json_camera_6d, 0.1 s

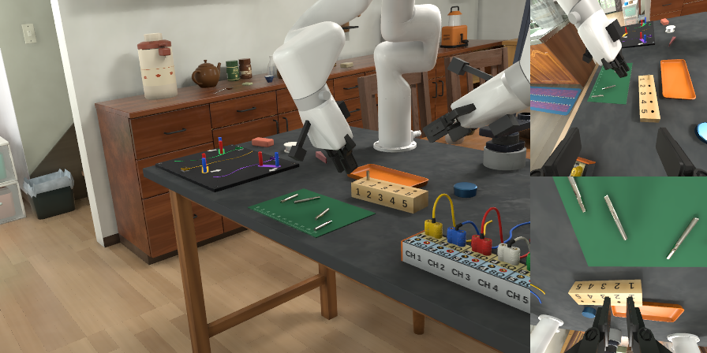R 172 -34 1192, 46 81 37, -49 -11 86, 20. L 335 -83 1023, -63 46 63, 68 -6 73, 89. Camera 454, -8 -95 -31
{"right": {"position": [0.172, -0.034, 1.192], "rotation": [-0.738, 0.577, -0.350, -0.495, -0.110, 0.862], "gripper": 0.020}, "left": {"position": [0.335, -0.083, 1.023], "rotation": [-0.375, -0.887, 0.269, 0.678, -0.065, 0.732], "gripper": 0.089}}

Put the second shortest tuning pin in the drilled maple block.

{"right": {"position": [0.163, -0.030, 1.177], "rotation": [-0.786, 0.427, -0.448, -0.527, -0.082, 0.846], "gripper": 0.020}, "left": {"position": [0.335, -0.083, 1.023], "rotation": [-0.376, -0.887, 0.270, 0.678, -0.065, 0.732], "gripper": 0.089}}
